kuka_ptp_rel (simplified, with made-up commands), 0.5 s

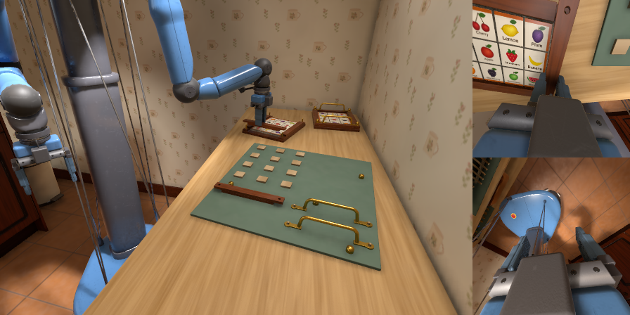R joints -4 -47 136 0 -90 4, 159 -210 855, 0 0 -100, 0 -100 0, 94. L joints 76 1 106 0 -107 -59, 169 566 867, 0 1 -100, 29 -96 -1, 23. Torso joints 730. Base. Camera 945 -206 1233, -69 57 -44, 63 77 0

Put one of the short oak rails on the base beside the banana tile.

R: PTP_REL {A1 0.07, A2 0.00, A3 -0.01, A4 0.01, A5 0.01, A6 -0.07}
L: PTP_REL {A1 0.04, A2 -0.28, A3 -2.07, A4 0.00, A5 2.36, A6 -0.03}
L: GRIP(12.9)
